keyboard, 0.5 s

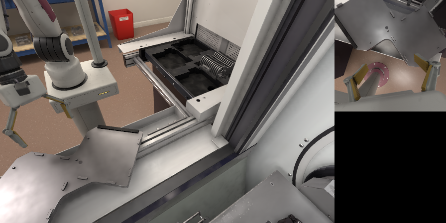R -377 467 337, 23 93 -28, -50 -13 -85, 144. Camera 556, 2 73 68, 100 -3 0

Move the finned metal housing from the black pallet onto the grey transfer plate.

> d63 r14 w49 i4 q7 l3
